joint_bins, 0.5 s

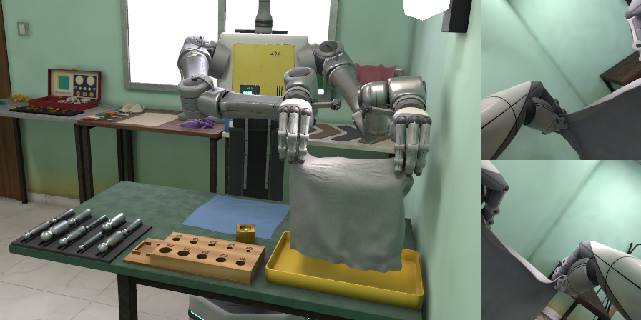R joints 76 13 -62 62 4 -75 81, 879 21 1052, 51 -12 -85, 83 -20 52, 0, tips 17 43 135, 26 55 136, 6 51 135, -11 51 132. L joints 59 22 -14 64 26 -47 9, 942 215 1050, 51 -13 -85, -83 20 -53, 0, tips 17 -44 136, 25 -54 136, 6 -52 135, -11 -51 132. Torso joints 699. Base. Camera 1780 -116 1303, -96 3 -28, 2 100 2

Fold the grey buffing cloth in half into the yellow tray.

128 128 128 128 128 128 128 0 128 128 128 128 128 128 128 128 128 128 128 128 128 119 144 126 122 124 115 0 128 128 128 128 128 128 128 128 128 128 128 128 129 128 128 128
